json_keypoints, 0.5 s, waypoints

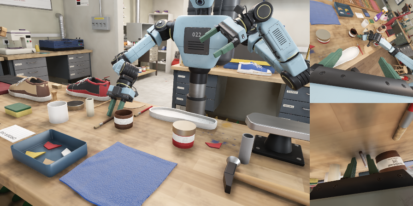R 564 -182 16, 61 4 -79, -6 100 1, 30. L 370 142 309, 39 -71 -59, -63 -67 40, 110. Camera 1188 357 359, -83 -45 -33, -49 87 3
{"right": {"points": [490.8, -187.1, 110.8, 565.3, -207.5, 15.6, 562.4, -157.3, 15.9]}, "left": {"points": [323.5, 226.9, 379.1, 329.8, 98.1, 334.2, 411.0, 185.6, 282.8]}}

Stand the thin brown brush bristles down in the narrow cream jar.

{"right": {"points": [491.0, -187.2, 110.8, 564.6, -192.6, 15.6, 563.5, -172.3, 15.8]}}
